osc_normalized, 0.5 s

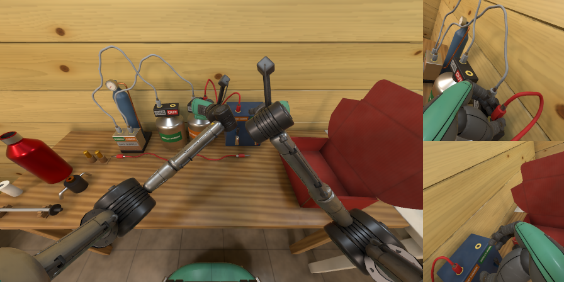R 527 -158 280, 82 22 -54, 26 -97 0, 46, tips 15 16 124, 24 77 125, 6 78 125, -10 40 66, -22 39 60. L 676 25 228, 91 -18 -37, -20 -98 -1, 11, tips 21 -35 124, 26 -61 127, 7 -62 124, -10 -43 56, -22 -41 51. Base. Head 0 38. Camera 128 0 524, 72 0 -69, 0 -100 0

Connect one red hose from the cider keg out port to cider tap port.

[0.000, 0.000, 0.000, 0.000, 0.000, 0.000, 0.05, 0.000, 0.000, 0.000, 0.000, 0.000, 0.000, 0.000, 0.000, 0.000, 0.000, 0.000, 0.000, 0.000, 0.000, 0.000, -0.012, 0.006, 0.096, 0.000, 0.000, 0.000, 0.74, 0.030, 0.108, 0.039, 0.024, -0.094, 0.032, 0.012, -0.043, 0.015, 0.000, 0.000, 0.000, 0.000, 0.000, 0.000, 0.000, 0.000, 0.000, 0.000, 0.000]
